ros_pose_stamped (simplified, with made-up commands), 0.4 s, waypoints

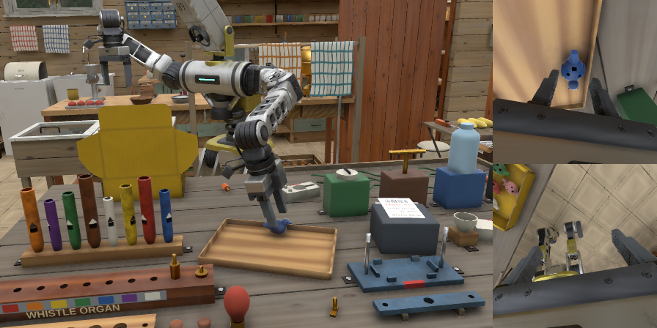R 345 -209 315, 0 0 -100, 0 -100 0, 110. L 501 535 55, -21 19 -96, -97 -14 19, 50. Base. Camera 1270 1005 469, -77 -56 -30, -58 81 -2
right_pose: {position: {x: 0.3452, y: -0.2091, z: 0.3152}, orientation: {x: 1.000, y: 0.000, z: 0.000, w: 0.000}}
right_gripper: {position: 0.1100}
left_pose: {position: {x: 0.5014, y: 0.5355, z: 0.0553}, orientation: {x: -0.742, y: 0.655, z: 0.142, w: 0.001}}
left_gripper: {position: 0.0501}
base: {forward: 0.0000, left: 0.0000, turn_left: 0.000}

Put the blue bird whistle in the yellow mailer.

right_pose: {position: {x: 0.3451, y: -0.2093, z: 0.3153}, orientation: {x: 1.000, y: 0.000, z: 0.000, w: 0.000}}
left_pose: {position: {x: 0.5013, y: 0.5357, z: 0.0288}, orientation: {x: -0.742, y: 0.655, z: 0.141, w: 0.001}}
